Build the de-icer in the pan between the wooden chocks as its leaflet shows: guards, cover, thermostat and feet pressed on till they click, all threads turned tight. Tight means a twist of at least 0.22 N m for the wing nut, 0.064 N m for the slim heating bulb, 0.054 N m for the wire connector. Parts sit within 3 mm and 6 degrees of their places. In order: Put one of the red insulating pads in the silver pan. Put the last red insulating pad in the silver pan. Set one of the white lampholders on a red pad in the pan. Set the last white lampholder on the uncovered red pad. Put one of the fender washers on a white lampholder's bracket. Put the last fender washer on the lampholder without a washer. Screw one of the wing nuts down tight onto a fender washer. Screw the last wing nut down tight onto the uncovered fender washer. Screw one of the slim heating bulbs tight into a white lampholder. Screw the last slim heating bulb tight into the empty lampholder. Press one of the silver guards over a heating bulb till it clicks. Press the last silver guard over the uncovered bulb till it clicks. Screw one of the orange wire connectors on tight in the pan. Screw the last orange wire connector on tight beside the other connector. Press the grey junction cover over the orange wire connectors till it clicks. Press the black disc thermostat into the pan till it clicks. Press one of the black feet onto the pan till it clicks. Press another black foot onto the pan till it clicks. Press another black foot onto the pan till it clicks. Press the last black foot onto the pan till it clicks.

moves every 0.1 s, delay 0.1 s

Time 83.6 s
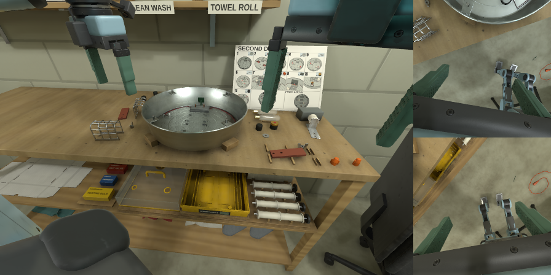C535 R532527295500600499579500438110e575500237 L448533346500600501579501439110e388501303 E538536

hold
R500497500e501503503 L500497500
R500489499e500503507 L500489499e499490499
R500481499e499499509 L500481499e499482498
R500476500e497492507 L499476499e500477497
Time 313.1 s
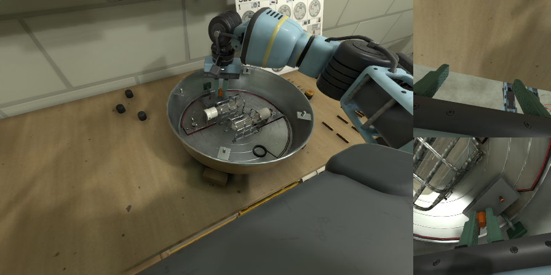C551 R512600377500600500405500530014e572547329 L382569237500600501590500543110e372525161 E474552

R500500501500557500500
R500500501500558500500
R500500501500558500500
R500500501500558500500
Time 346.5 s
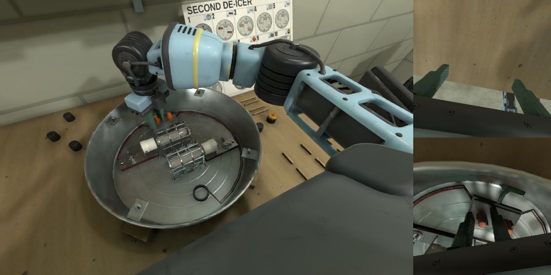C551 R461600342500600500546500589028e537546326 L382569237500600500590500543110e372525161 E474552

hold
hold
R500500500500504500500
R500500500500524500500
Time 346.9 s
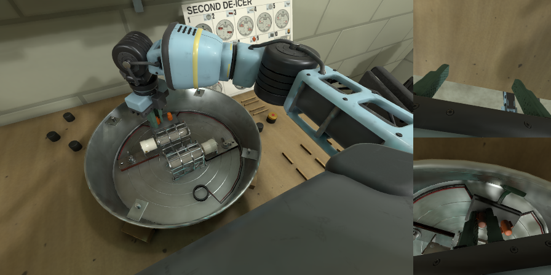C551 R461600342500600500546500589014e536546326 L382569237500600500590500543110e372525161 E474552

R500500500500546500500
R500500500500556500500
R500500500500557501500
R500500500500557501500
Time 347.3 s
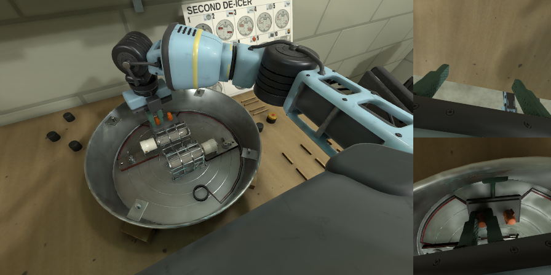C551 R461600342500600500587500549014e536547326 L382569237500600500590500543110e372525161 E474552

R500500500499558501500
R500500500499558501500
R500500500500558501500
R499500500500558501500
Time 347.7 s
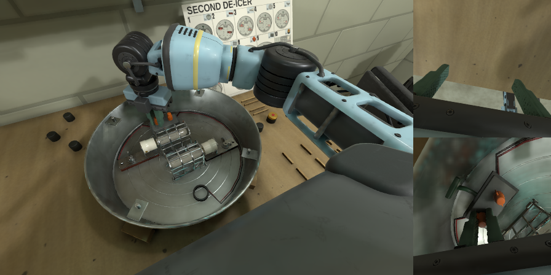C551 R461600342500600500593500464014e536548326 L382569237500600500590500543110e372525161 E474552

R499500500500558501500
R499500500500558501500
R499500500500558501500
R499500500500557501500
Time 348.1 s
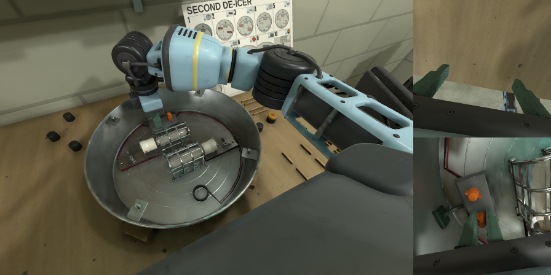C551 R461600342501600500531500405014e536549326 L382569237500600500590500543110e372525161 E474552

R499500500500557501500
R499500501501558501500
R499500501501558501500
R499500501500558501500
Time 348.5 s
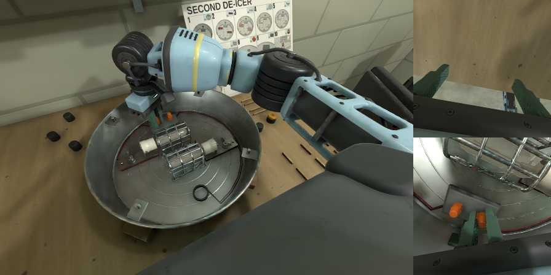C551 R461600342501600500447500415014e536551326 L382569237500600500590500543110e372525161 E474552

R499500501500557501500
R499500501501558501500
R499500501500558501500
R500501501499558501500
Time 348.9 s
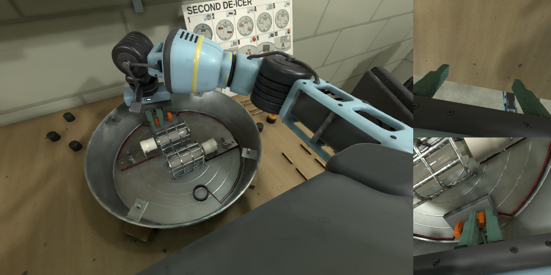C551 R461600342500600500401500487014e536552326 L382569237500600501590500543110e372525161 E474552

R500501501500558501500
R500501501500558501500
R500501501500557501500
R500501501500557501500
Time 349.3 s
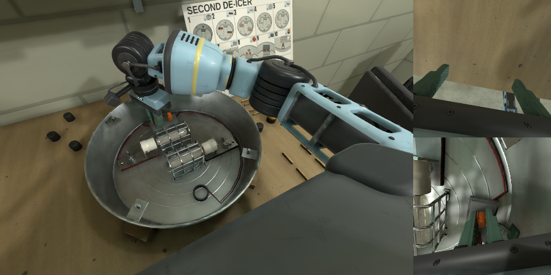C551 R461600342500600500427500568014e536554325 L382569237500600501590500543110e372525161 E474552

R500501501499554501500
R500501500500534501500
R500501501500511500500
R500501501500502500500
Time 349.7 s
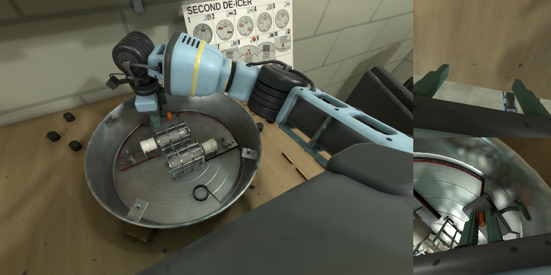C551 R461600342500600500490500599014e535556325 L382569237500600500590500543110e372525161 E474552

hold
hold
R500501501500500500514
hold
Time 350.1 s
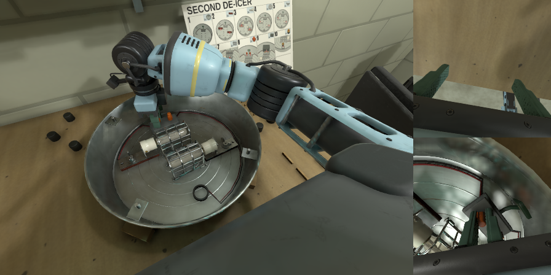C551 R461600342500600500492500600014e535556325 L382569237500600501590500543110e372525161 E474552

hold
hold
R500501499500495500500
R500501499500475500500
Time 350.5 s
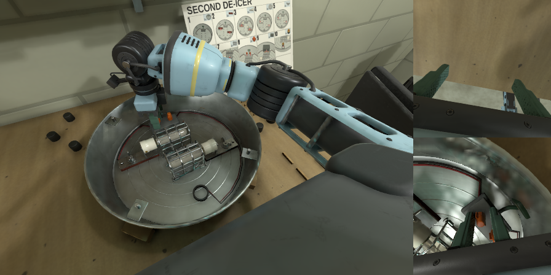C551 R461600342500600500491500600027e535556325 L382569237500600500590500543110e372525161 E474552

R500501499500454500500
R501501500501445500500
R501501501501444500500
R501501501500443499500
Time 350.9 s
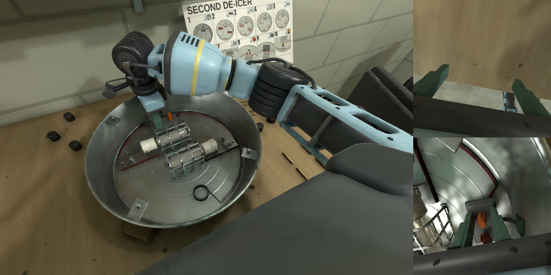C551 R461600342500600500439500579028e536555325 L382569237500600501590500543110e372525161 E474552

R500501502501443499500
R500501501501443500500
R500501500500443500500
R500501501500443500500
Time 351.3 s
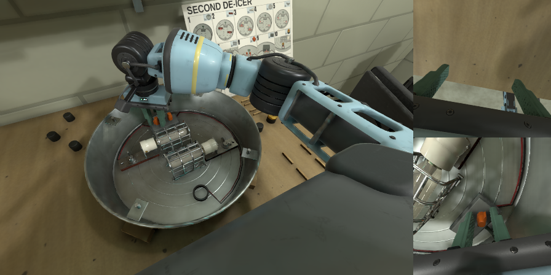C551 R461600342500600500400500504027e536553325 L382569237500600500590500543110e372525161 E474552

R500501501501444500500
R500501501501444500500
R499501501500443500500
R500501500500443500500
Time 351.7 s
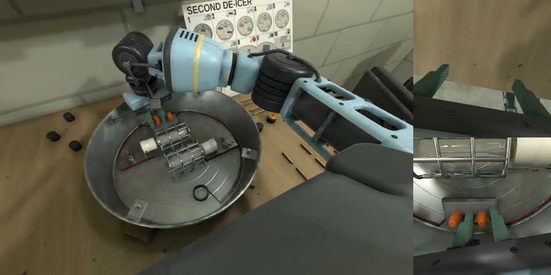C551 R461600342500600500432500427028e536551326 L382569237500600500590500543110e372525161 E474552

R501501499501447500500
R501501499501467500500
R501501500500489500497
hold
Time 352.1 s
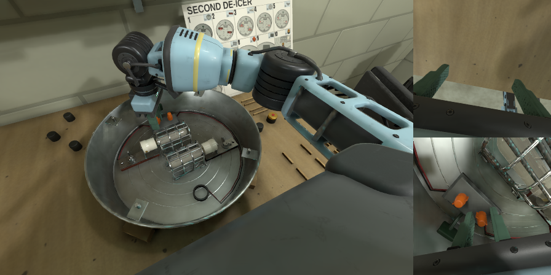C551 R461600342500600500497500400028e536550326 L382569237500600501590500543110e372525161 E474552

R500501501500500500497
R500501501500500500497
hold
R500501501501501500497
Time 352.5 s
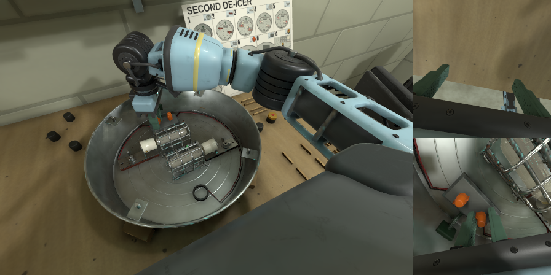C551 R461600342500600500498500400022e536550326 L382569237500600501590500543110e372525161 E474552

hold
R500501501500500500497
hold
R499501501500500500497
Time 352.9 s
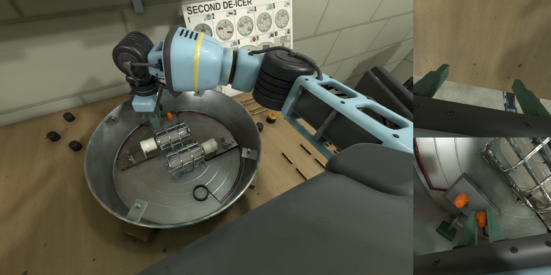C551 R461600342500600500498500400017e536550326 L382569237500600501590500543110e372525161 E474552

hold
R500501500501500500497
hold
R500501500500500500497
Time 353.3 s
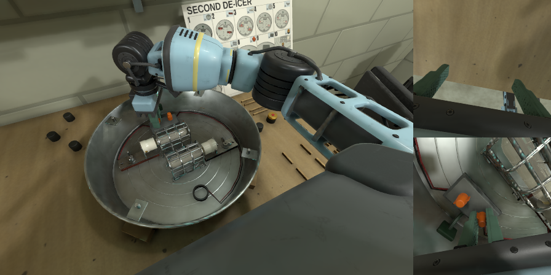C551 R461600342500600500498500400015e536550326 L382569237500600501590500543110e372525161 E474552

R499501500500504500497
R499501500500522500497
R499501500500541501497
R500501500500549501497
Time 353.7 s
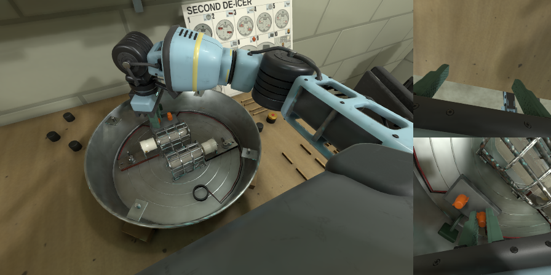C551 R461600342500600500484500401014e536550326 L382569237500600501590500543110e372525161 E474552

R500501500500551500500
R499501500500551500500
R499501500500550500500
R499501501500550501500
